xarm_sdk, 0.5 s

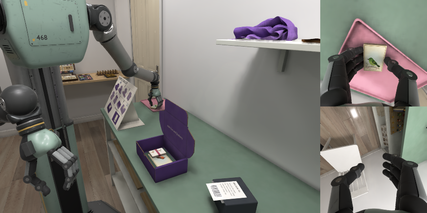R 439 -233 224, 42 0 -91, 63 71 30, 44, tips 0 -32 145, 23 30 147, 0 30 147, -23 30 147. L -15 790 26, 0 1 -100, -100 -6 0, 49, tips 0 35 145, 23 -32 147, 0 -32 146, -23 -32 147. Base. Camera 888 -401 591, -54 76 -36, 81 58 -1
right.set_servo_cartesian([438.5, -232.9, 223.7, 161.8, 17.6, 132.6])
right.set_gripper_position(299)
right.move_thumb(0.0, -32.0, 144.9)
right.move_index(23.0, 30.0, 146.8)
right.move_middle(0.0, 30.1, 146.6)
right.move_ring(-23.0, 29.6, 146.7)
left.set_servo_cartesian([-15.2, 790.1, 25.7, 180.0, 0.4, -86.5])
left.set_gripper_position(333)
left.move_thumb(0.0, 34.9, 145.0)
left.move_index(23.0, -32.2, 146.6)
left.move_middle(0.0, -32.3, 146.4)
left.move_ring(-23.0, -32.2, 146.5)
base.move(0.0, 0.0, 0.0)

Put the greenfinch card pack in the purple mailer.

right.set_servo_cartesian([438.7, -232.9, 223.6, 161.7, 17.5, 132.6])
right.set_gripper_position(297)
right.move_thumb(0.0, -32.4, 144.8)
right.move_index(23.0, 29.5, 146.8)
right.move_middle(0.0, 30.3, 146.8)
right.move_ring(-23.0, 29.7, 146.6)
left.set_servo_cartesian([-14.7, 790.1, 51.5, 179.9, -0.1, -86.5])
left.set_gripper_position(220)
left.move_thumb(0.0, 24.7, 143.1)
left.move_index(23.0, -26.9, 145.8)
left.move_middle(0.0, -27.0, 145.6)
left.move_ring(-23.0, -25.8, 145.6)
base.move(-0.1, 0.0, 0.0)
